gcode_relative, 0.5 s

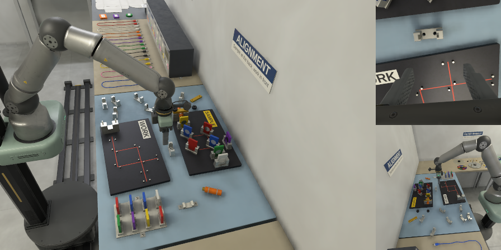R 555 -225 127, 0 0 -100, -3 -100 0, 70. Base. Camera 400 -961 869, 24 70 -67, 96 -27 7

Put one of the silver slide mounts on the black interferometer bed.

G91 G1 X34.3 Y13.2 Z-27.1
